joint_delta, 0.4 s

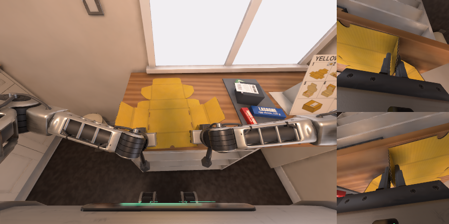R joints 63 47 -105 132 21 -78 96, 349 -134 838, 49 6 -87, -6 100 4, 12. L joints 67 34 -111 131 23 -87 111, 336 98 838, 50 -1 -86, -5 100 -4, 12. Torso joints 441. Base. Head 0 52. Camera 115 0 1307, 62 0 -79, 0 -100 0

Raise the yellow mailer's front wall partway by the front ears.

R511496510492544502484488 L508504513494538513484488
